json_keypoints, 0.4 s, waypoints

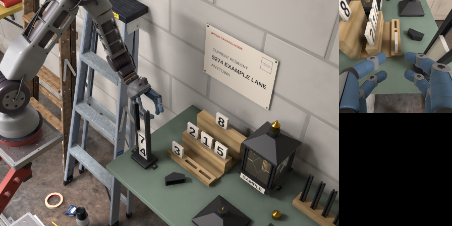R 648 -265 149, -2 -78 -62, -100 2 2, 31, tips 19 -23 147, 18 24 147, -18 24 147, -18 -24 146. Camera -203 -1189 1373, 51 50 -70, 70 -71 0
{"arm": {"points": [650.3, -170.6, 223.1, 673.2, -264.9, 148.1, 621.8, -264.1, 149.0], "thumb": [18.8, -23.4, 146.8], "index": [18.4, 24.1, 146.7], "middle": [-18.4, 23.7, 146.7], "ring": [-18.4, -24.1, 146.2]}}

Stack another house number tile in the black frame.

{"arm": {"points": [722.9, -260.2, 230.3, 746.3, -355.0, 155.9, 694.8, -354.1, 156.5], "thumb": [18.8, -23.3, 146.8], "index": [18.4, 23.5, 146.6], "middle": [-18.4, 23.7, 146.5], "ring": [-18.4, -24.2, 146.1]}}
